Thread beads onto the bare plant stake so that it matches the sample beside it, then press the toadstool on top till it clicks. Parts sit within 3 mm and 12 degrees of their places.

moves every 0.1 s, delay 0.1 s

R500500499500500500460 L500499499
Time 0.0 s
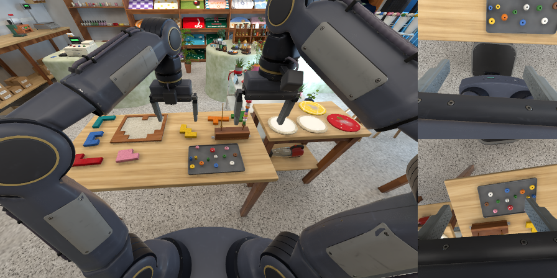C546 R535562326500600500400500499110e573535265 L475576346500600500600500501110e438536279

R500507503498492500460 L497499499
R501517509494480499460 L492500498
R502525513491472498460 L485500499
R502529515491467497460 L480499499
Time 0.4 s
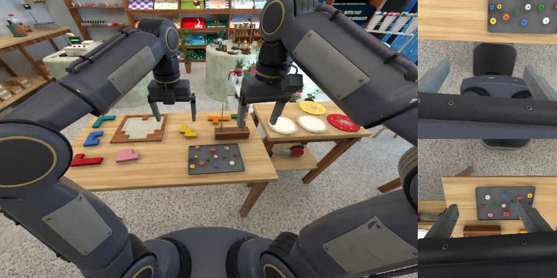C546 R536567329501600494402500480080e572535267 L473576346500600500600500500110e438536279

R503530516491466496463 L477499499
R503530517491466495500 L475499498
R504530518492467494500 L475500498
R505530518494466493500 L475499498
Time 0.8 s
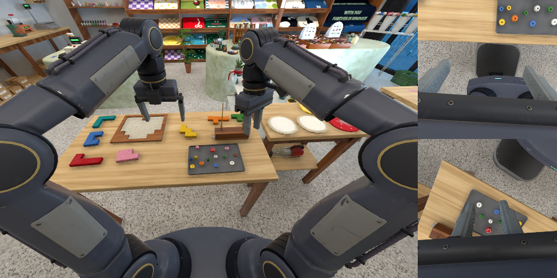C546 R537580336513598484424500435036e568536277 L463576346500600500600500500110e434536276

R505529518495466492500 L475499499
R505529519495466491500 L475499499
R504529521496466490500 L475500499
R505529521498466490500 L475499498
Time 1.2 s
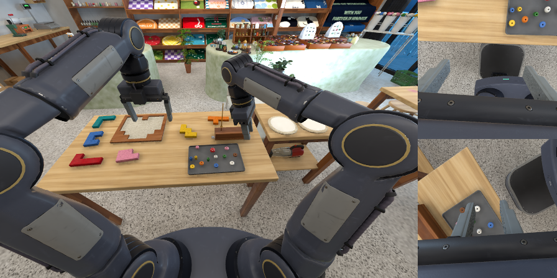C546 R539593345533594487464500407036e565539286 L452576346500600500600500501110e431536273

R505529522499465490500 L475499498
R504528522500466490500 L476499498
R503529523502466490500 L475500499
R503529523503466491500 L475500499
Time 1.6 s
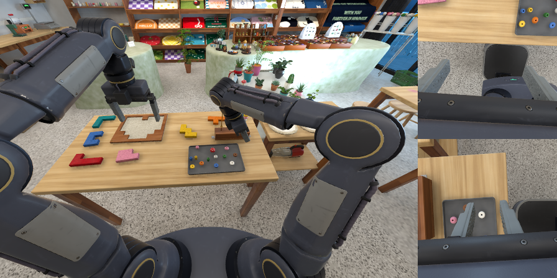C546 R541606355549587507515499401036e562541291 L441576346500600500600500501110e428536271

R502529523504466491500 L476499498
R501529524506465491500 L475499498
R500529523507466492500 L475499499
R499529521507466493500 L476499499
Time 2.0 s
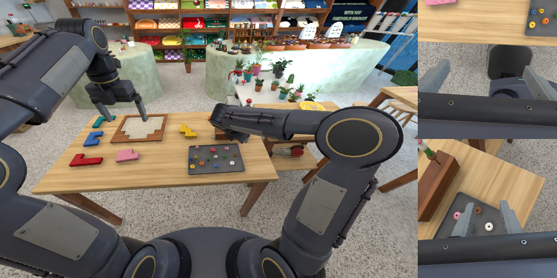C546 R542619365549578538561500421036e563541292 L430576346500600500600500501110e426536270

R499532518507471495500 L477499499
R499537515506479497500 L477499499
R500544513503488499500 L480500499
R501550512 L483500499
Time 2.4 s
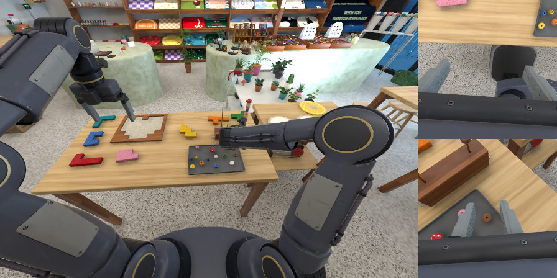C546 R541634373536571560586499449036e565543295 L420576346500600500600500501110e425537270

R502548509 L487499499
R501539505e492521528 L491499499
R500524502 L496499498
R501510500
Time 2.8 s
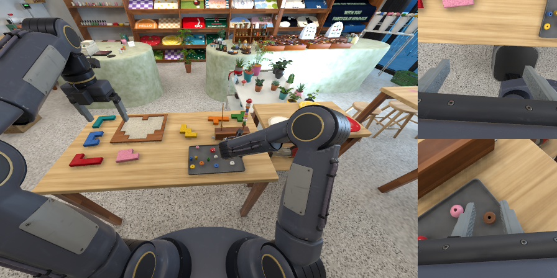C547 R541653376535571561587499450036e561551307 L415576346500600500600500501110e424537270

hold
hold
hold
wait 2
R501498499 L501499498
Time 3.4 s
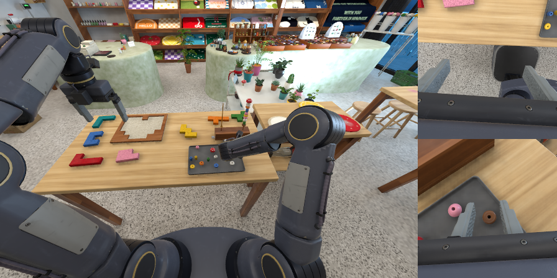C546 R541654377535571561587500450036e561553309 L415576345500600500600500501110e424537270

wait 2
L501499499
hold
R500502499
R500510498
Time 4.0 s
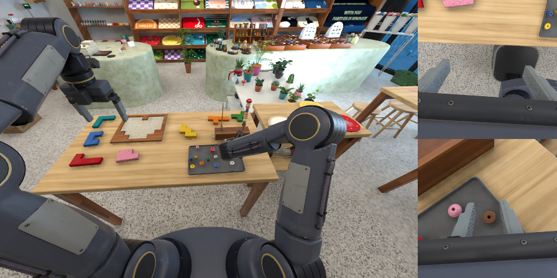C546 R542654377535571561587500450036e561553309 L415576345500600500600500501110e424537270

R500518497
R500520497
R501517498501500500500
R501510499
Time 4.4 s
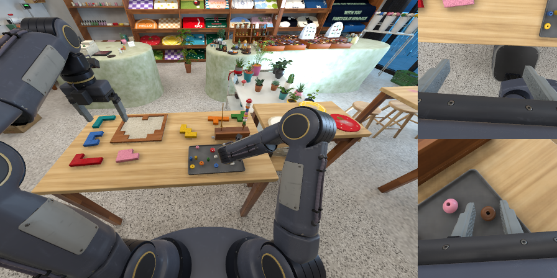C547 R541660376535571561587500450036e559556312 L415576345500600500600500501110e424537270

hold
hold
hold
hold
R500501500
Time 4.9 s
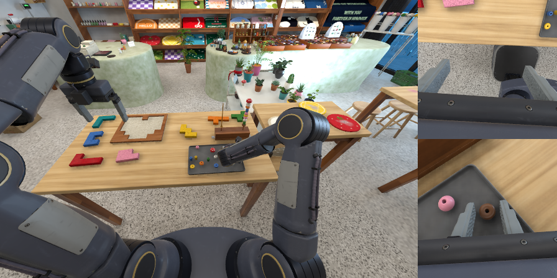C546 R542663376535571562587500450036e558558314 L415576345500600500600500501110e424537270

R500502500
R501503499
R501502499
R500502499
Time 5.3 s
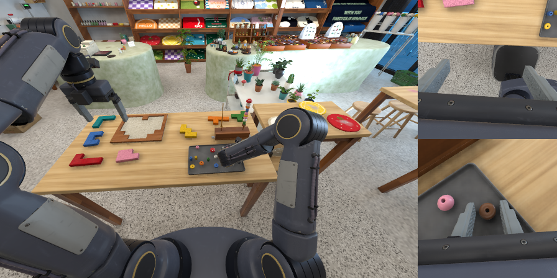C547 R542664376535571561587500450036e558558315 L415576345500600500600500501110e424537270

R500499499
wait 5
R501499500500500500483
hold
hold
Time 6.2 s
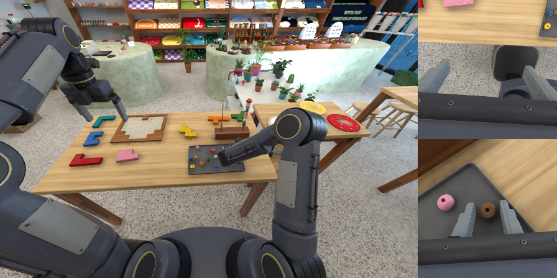C546 R541664376535571561587500450036e558558315 L415576345500600500600500501110e424537270

R500500499
hold
hold
hold
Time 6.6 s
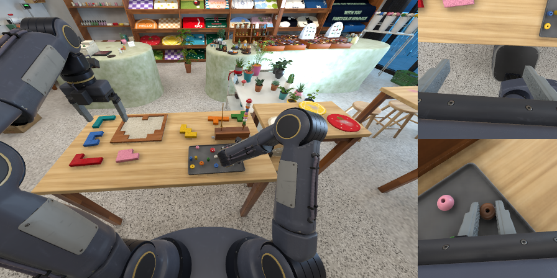C546 R541664376535570562587500450023e558558315 L415576345500600500600500501110e424537270

R500500499500500500494
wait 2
R500485499
R500470500
R496458504500499501500
R492455509
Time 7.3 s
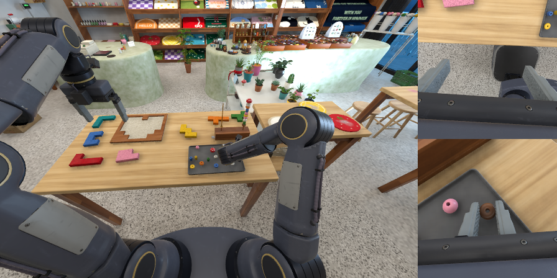C547 R541658376535571561587500450023e559555311 L415576345500600500600500501110e424537270

R487453515500499500500
R483457519500498500500
R482458522500498500500
R482459522500498500500
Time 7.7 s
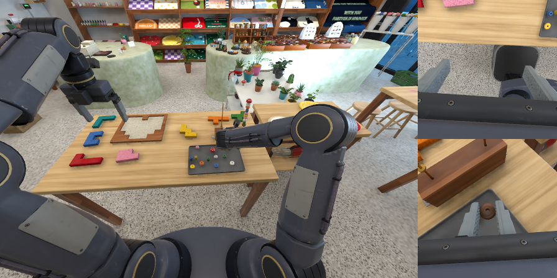C546 R536639382533571562588500452023e561548304 L415576345500600500600500501110e424537270

R480458522500498500500
R480458522501498500500
R481458522501498500500
R481459522500498500500
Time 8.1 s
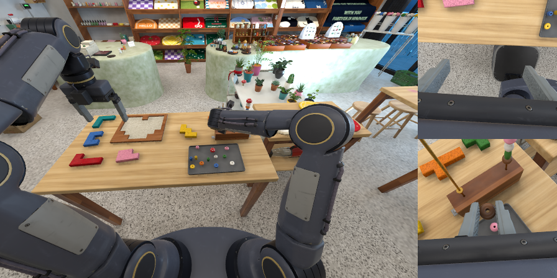C546 R528621392532571563589500455023e558548303 L415576345500600500600500501110e424537270

R482459522500498500500
R484460523501498500500
R490468520501498500500e491509512
R496478517
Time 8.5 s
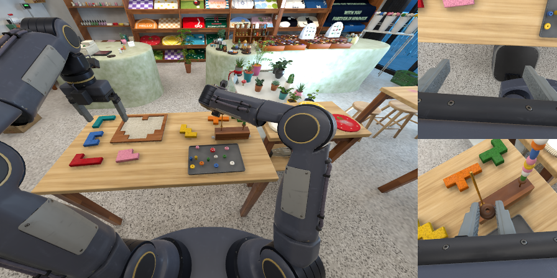C547 R520604402530571563590500457023e553550306 L415576345500600500600500501110e424537270

R500488510
hold
hold
hold
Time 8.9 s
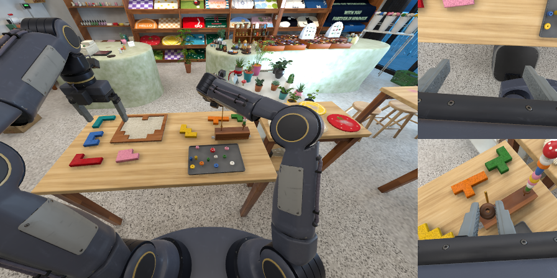C547 R518598407529571564591500458023e552552309 L415576345500600500600500501110e424537270

R505500508
R508500517
R509501519
R507501515
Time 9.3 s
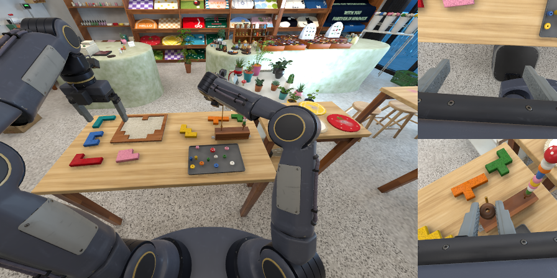C546 R520599411529571564591500458023e551554311 L415576345500600500600500501110e424537270

R504501509
R503502504
R502504500
R501504499
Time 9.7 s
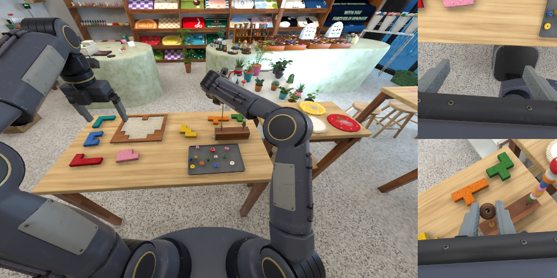C547 R522600416529571564591500458023e550557314 L415576345500600500600500501110e424537270

R501502499
R501501499
hold
hold
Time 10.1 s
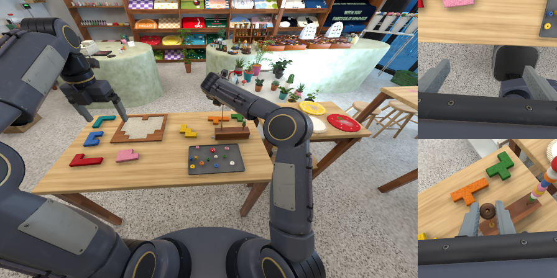C547 R522601416529571564591500458023e550557314 L415576345500600500600500501110e424537270

R500513498
R500527498
R501537499
R501541498
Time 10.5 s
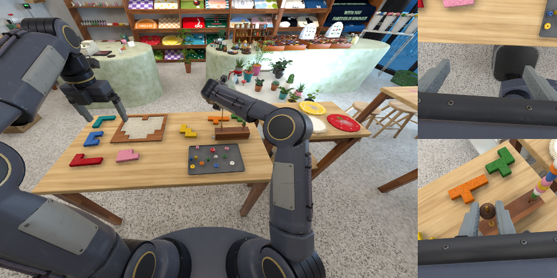C547 R522609416529571564591500458023e551558315 L415576345500600500600500501110e424537270

R501543498
R501544498
R502542498e499513510
R501540497e499514511
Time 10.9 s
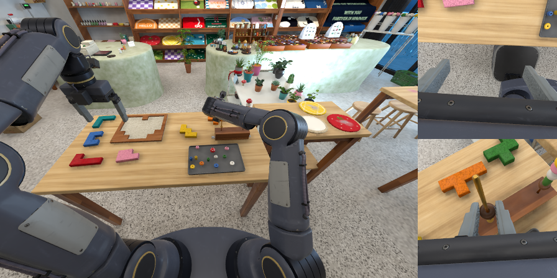C547 R522628415529571564591500458023e550561318 L415576345500600500600500501110e424537270

R501532498
R500522498500500500515
R501511498500500500513
R500503499
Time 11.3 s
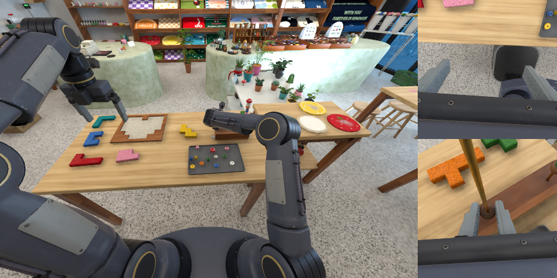C547 R522640415530571564591500458024e549566321 L415576345500600500600500501110e424537270

hold
hold
hold
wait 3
R495499486
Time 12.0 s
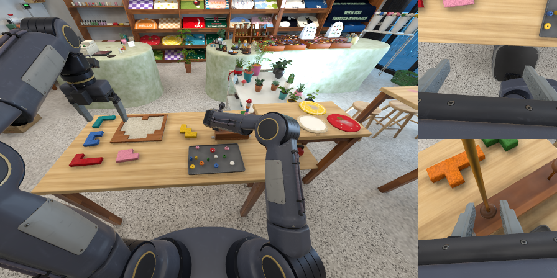C547 R522641415529571564591500458036e549566321 L415576345500600500600500501110e424537270

R489499472500500500491
R484500462
R483503457
R481507454
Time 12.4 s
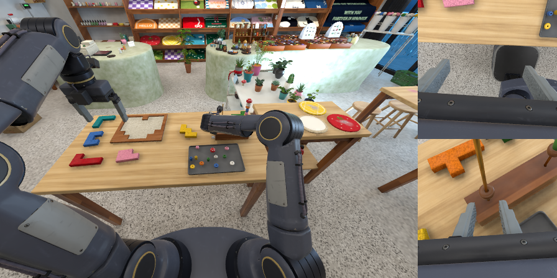C547 R518641405529571564591500458028e548561318 L415576345500600500600500501110e424537270

R482508454
R482508455500500500500e491492491
R482510454
R484514456
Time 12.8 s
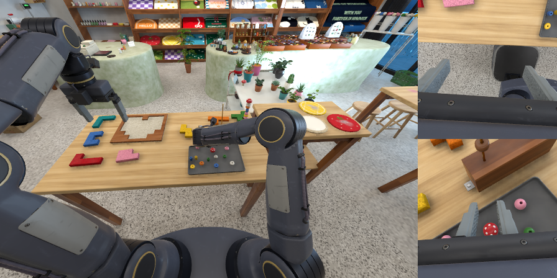C546 R509644386529571564591500459027e544556312 L415576345500600500600500501110e425537270

R485517460
R488519469
R493519479
R497513489
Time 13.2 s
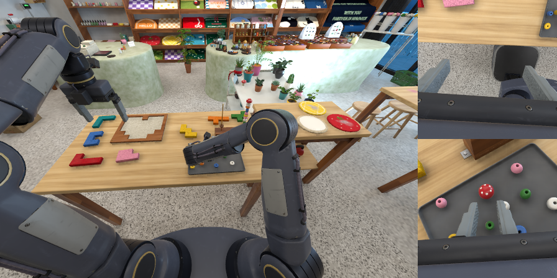C546 R503651370529571565591500459027e537555310 L415576345500600500600500501110e425537270

hold
hold
hold
R500508500
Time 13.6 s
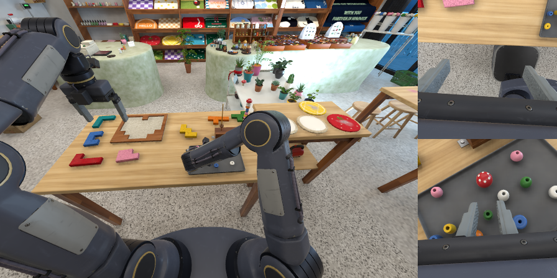C546 R502655367529571564591500458027e535556311 L415576345500600500600500501110e425537270

R500518500
R501521499
R501517499
R501510499
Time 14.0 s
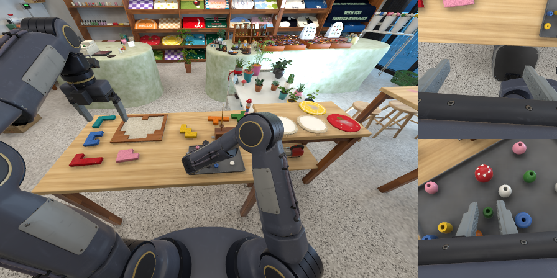C547 R502661367529571564591500458027e533559313 L415576345500600500600500501110e425537270

hold
hold
R501499499500500500483
hold
hold
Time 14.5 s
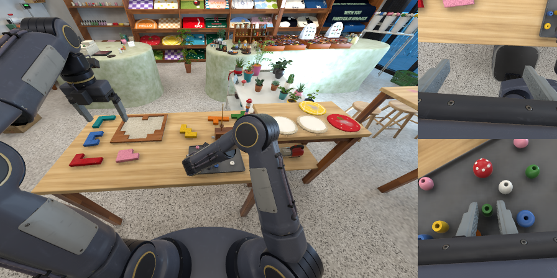C546 R502663367529571564591500458027e531561314 L415576345500600500600500501110e425537270

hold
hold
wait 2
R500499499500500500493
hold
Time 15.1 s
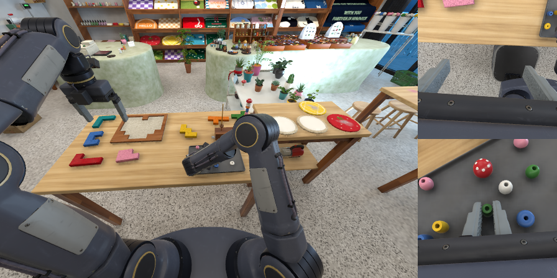C546 R502663367529571564591500458016e531561314 L415576345500600500600500501110e425537270

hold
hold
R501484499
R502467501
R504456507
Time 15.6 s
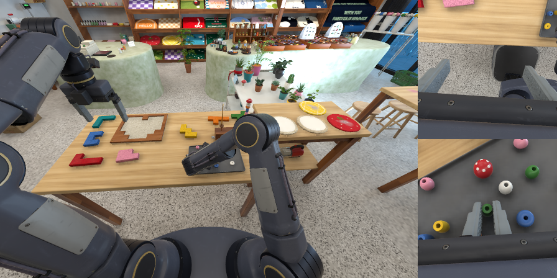C547 R502661367529571564591500458016e532559313 L415576345500600500600500501110e425537270

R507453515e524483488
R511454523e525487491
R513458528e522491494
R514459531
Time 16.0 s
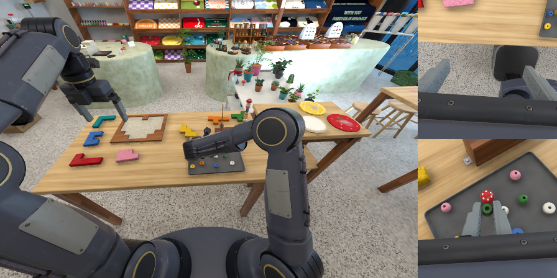C546 R504642373529571564591500459016e542552308 L415576345500600500600500501110e424537270

R514459531
R514459531
R513459531
R513459532
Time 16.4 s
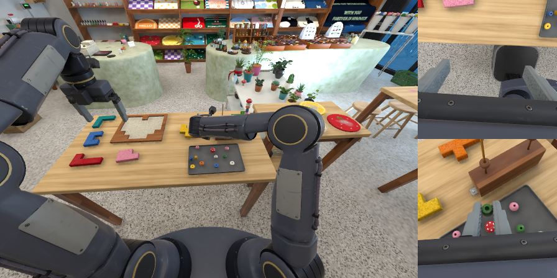C546 R510625387529571564591500458016e549550306 L415576345500600500600500501110e424537270

R514460531
R514460531
R514460531
R512469526
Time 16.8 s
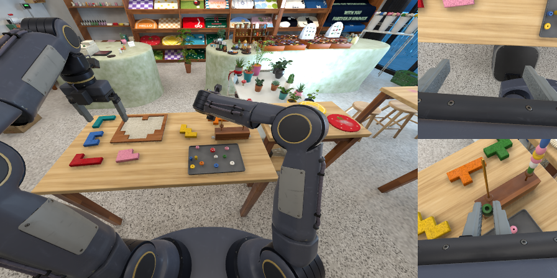C547 R515607401529571564591500458016e551551307 L415576345500600500600500501110e424537270

R510478520
R506488511
hold
hold
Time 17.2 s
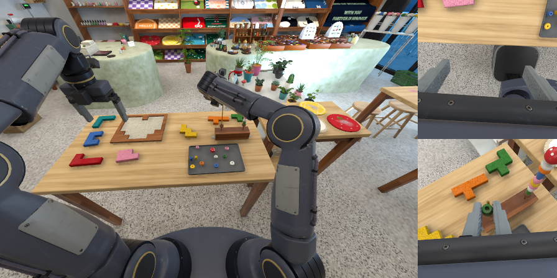C547 R519598410529571564591500458016e550553310 L415576345500600500600500501110e424537270

R501499499
R501499500
R503499503
R505500507
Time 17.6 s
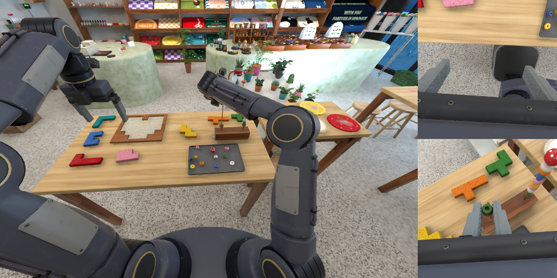C547 R519598410529571564591500458016e550553310 L415576345500600500600500501110e424537270

R505501508
R505501507501500500500
R504502504
R502502501
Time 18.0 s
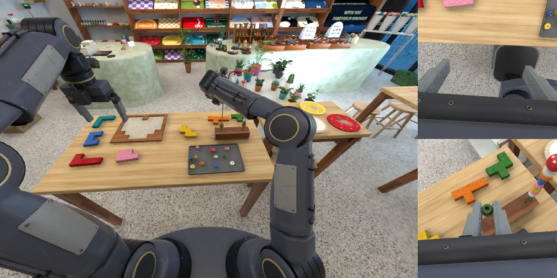C547 R521598413530571564591500458016e550555312 L415576345500600500600500501110e424537270

R501504499
R501505499
R501503499
hold
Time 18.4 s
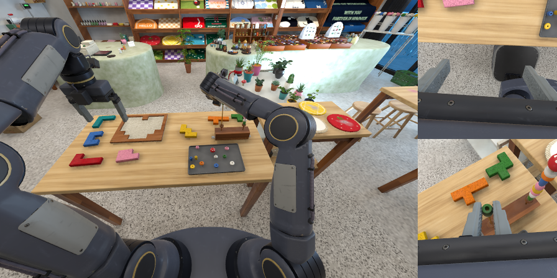C547 R521600414530570565591500458016e550555312 L415576345500600500600500501110e424537270

hold
R501512499
R501525499
R501535499
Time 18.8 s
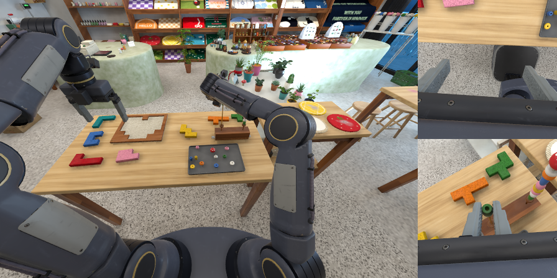C546 R521602414530570565591500458016e550556313 L415576345500600500600500501110e424537270

R501538499e503510509
R502542500
R502541500
R501539499
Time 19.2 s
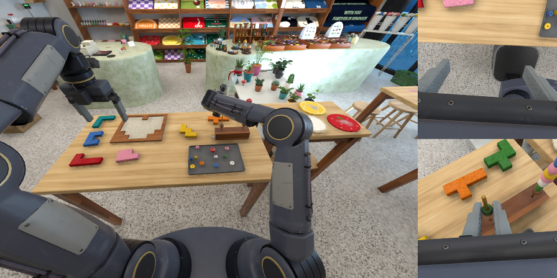C547 R522619414530570565591500458016e551559316 L415575345500600500600500501110e424537270

R501538499
R501531499
R501521499499500500515
R501509499499500500511
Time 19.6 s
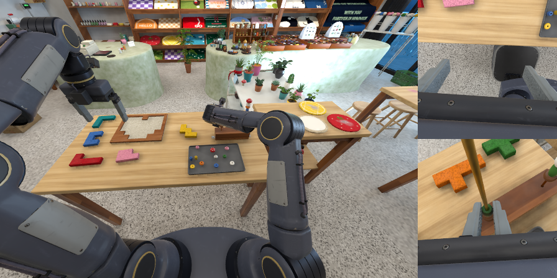C547 R522635415530570565591500458016e549563319 L415575345500600500600500501110e424537270

R500502499500500501500
R500499498
hold
hold
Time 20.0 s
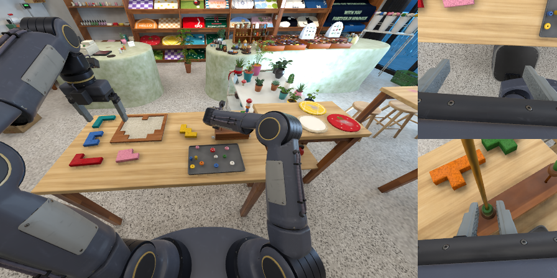C547 R522637414529571564591500458027e549564320 L415575345500600500600500501110e424537270

hold
hold
R495499485
R488500469500500500505
R485503457
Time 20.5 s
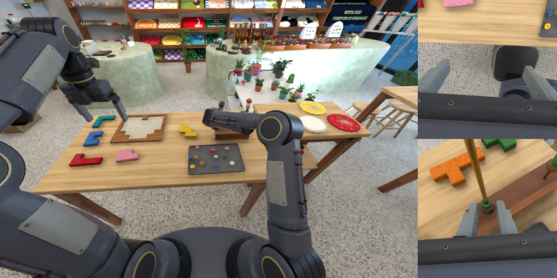C547 R520637410529571564591500458027e549563319 L415576345500600500600500501110e424537270

R488508453
R491513450e498486487
R493516450e497489489
R494520450e493492492
